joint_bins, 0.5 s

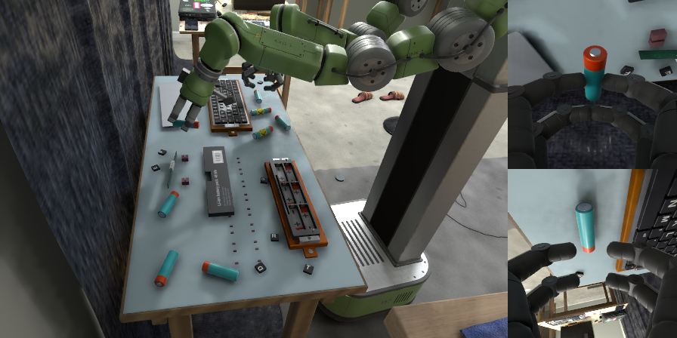R joints -12 -26 57 81 27 -142 68, 438 -238 47, 9 -44 -89, 97 -15 17, 28, tips 18 -22 131, 18 21 131, -18 21 131, -18 -22 131. L joints -20 29 26 47 25 -88 -63, 710 -28 63, 45 -15 -88, 32 95 0, 12, tips 18 15 131, 18 -13 131, -18 -6 130, -18 6 130. Torso joints 702. Base. Camera 752 719 522, -25 -73 -63, -96 27 7

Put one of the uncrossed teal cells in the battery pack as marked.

128 128 128 128 128 127 128 56 128 128 128 128 128 128 128 128 128 128 128 128 133 87 155 167 118 80 211 0 128 124 126 128 133 125 128 134 124 128 122 124 127 128 128 128
